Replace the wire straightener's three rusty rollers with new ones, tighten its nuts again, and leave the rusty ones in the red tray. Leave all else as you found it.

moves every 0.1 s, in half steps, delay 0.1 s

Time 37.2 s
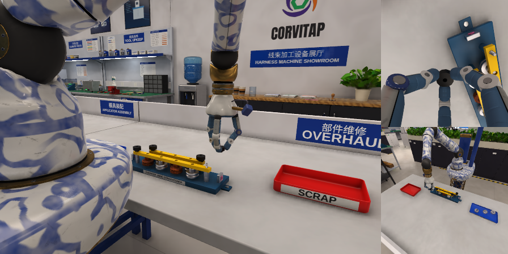C513 R522548411500600500400500492019t500483646i516508646m485509646e511440344

R506572510
R499554503
R500534500
R500516500t501512495i481491489m517492491
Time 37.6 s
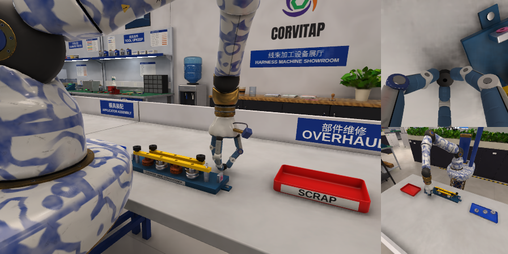C513 R524563414500600500400500494019t500483646i516509646m485509646e515449351

R499504498t501509496i483493491m514494493
R499502498500500500500t501511495i481491490m516493492
Rt501513494i479490488m518492490
Rt501510495i483492491m515493493
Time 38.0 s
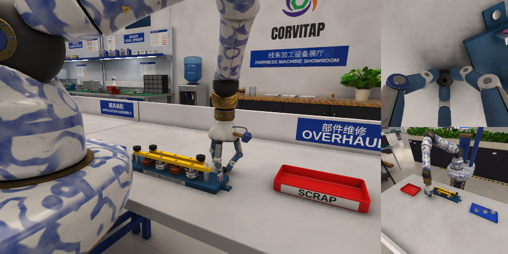C513 R524565414500600500400500494019t500483646i516508646m485509646e516450352

R499502498500498500500t500503499i494497498m505498498
R499502498500496500500t500499500i501500500m499500500
R499502498500498500500t500499500i501501500m499501500
R499502498500502500500t500498500i501501500m499501500
R500502500500500500500t500498500i502501500m498501500
